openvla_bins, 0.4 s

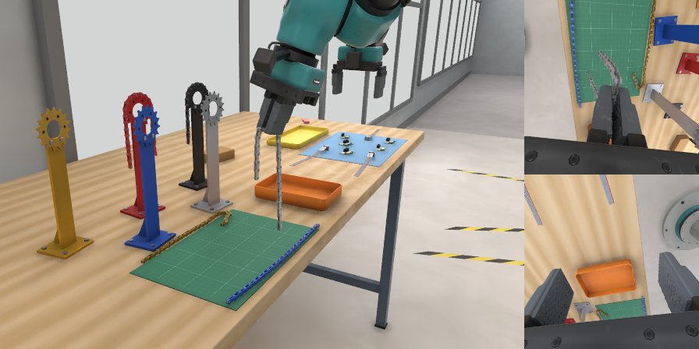R 231 -204 1092, -1 95 32, 84 18 -51, 94. L 15 -77 701, -32 90 29, -76 -43 49, 5. Camera 377, 1 -95 -32

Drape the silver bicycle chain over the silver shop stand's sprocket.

128 128 128 128 128 128 254 126 101 128 126 127 159 0
